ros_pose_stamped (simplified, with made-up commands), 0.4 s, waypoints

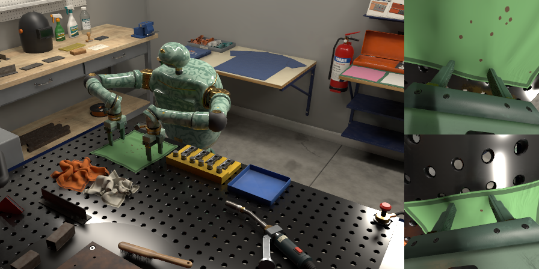R 510 -109 14, 0 0 -100, -100 -4 0, 70. L 505 140 16, 0 0 -100, -100 -4 0, 70. Base. Camera 1752 1324 1026, -71 -52 -47, -59 80 1
right_pose: {position: {x: 0.5100, y: -0.1094, z: 0.0137}, orientation: {x: -0.721, y: 0.693, z: -0.002, w: 0.000}}
right_gripper: {position: 0.0701}
left_pose: {position: {x: 0.5051, y: 0.1404, z: 0.0158}, orientation: {x: 0.722, y: -0.692, z: 0.000, w: 0.001}}
left_gripper: {position: 0.0702}
base: {forward: 0.0000, left: 0.0000, turn_left: 0.000}

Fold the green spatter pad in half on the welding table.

right_pose: {position: {x: 0.5106, y: -0.1093, z: 0.0095}, orientation: {x: -0.724, y: 0.690, z: -0.001, w: 0.000}}
right_gripper: {position: 0.0628}
left_pose: {position: {x: 0.5056, y: 0.1405, z: 0.0115}, orientation: {x: 0.722, y: -0.692, z: 0.001, w: 0.001}}
left_gripper: {position: 0.0643}
base: {forward: 0.0000, left: -0.0001, turn_left: 0.000}
